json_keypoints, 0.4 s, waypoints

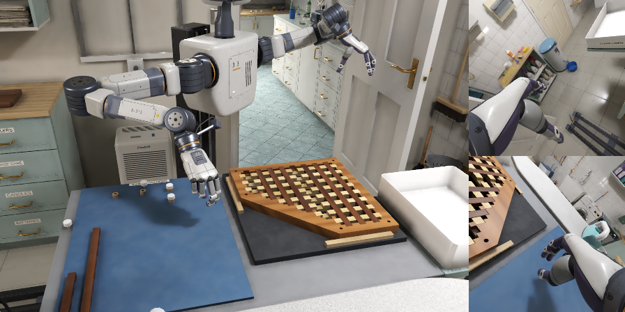R 352 -484 90, 4 -2 -100, 93 -36 4, 24, tips 15 27 125, 24 66 126, 7 66 126, -10 40 66, -22 39 59. L 450 300 279, 1 0 -100, -96 -30 0, 96, tips 15 12 123, 21 -106 124, 4 -106 125, -13 -107 122, -28 -104 102. Base. Camera 921 -1163 700, -51 72 -48, 81 58 1
{"right": {"points": [347.7, -482.5, 210.1, 331.7, -476.5, 89.3, 372.6, -492.5, 91.1], "thumb": [15.0, 27.1, 124.6], "index": [23.7, 65.8, 125.6], "middle": [6.5, 66.3, 125.7], "ring": [-9.8, 40.0, 66.1], "little": [-21.5, 39.4, 59.3]}, "left": {"points": [449.8, 299.7, 399.1, 395.0, 282.3, 278.8, 505.8, 316.7, 279.4], "thumb": [15.1, 12.0, 123.1], "index": [21.1, -105.7, 124.2], "middle": [4.0, -106.2, 125.3], "ring": [-12.5, -106.9, 121.6], "little": [-28.1, -104.4, 102.2]}, "base": [0.0, 0.0, 0.000]}

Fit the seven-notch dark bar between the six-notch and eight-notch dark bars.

{"right": {"points": [323.6, -557.1, 209.8, 311.8, -543.6, 89.2, 341.4, -575.6, 90.6], "thumb": [15.2, 27.6, 124.7], "ring": [-9.8, 39.9, 65.9], "little": [-21.6, 39.5, 59.4]}, "left": {"points": [449.9, 299.9, 398.9, 395.1, 282.6, 278.6, 505.9, 316.9, 279.1]}, "base": [-0.2, -0.2, 0.000]}
